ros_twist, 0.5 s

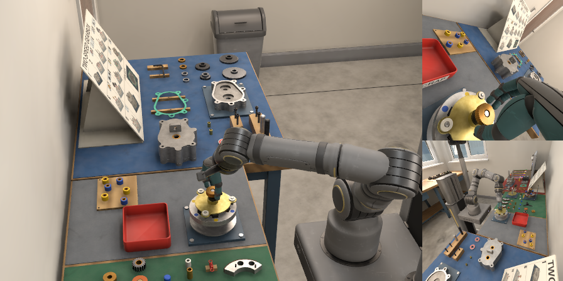R 394 -63 111, 0 1 -100, 21 -98 -1, 38, tips 13 14 104, 20 64 105, 5 65 105. Base. Camera 547 993 979, -12 -82 -56, -99 15 -1

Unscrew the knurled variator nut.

twist: {linear: {x: 0.002, y: 0.001, z: -0.001}, angular: {x: 0.00, y: 0.01, z: -1.48}}
gripper: {position: 0.038}
thumb: {thumb_x: 0.000, thumb_y: 0.000, thumb_z: 0.000}
index: {index_x: 0.000, index_y: 0.000, index_z: 0.000}
middle: {middle_x: 0.000, middle_y: 0.000, middle_z: 0.000}
cmd_vel: {linear: {x: 0.000, y: 0.000}, angular: {z: 0.000}}
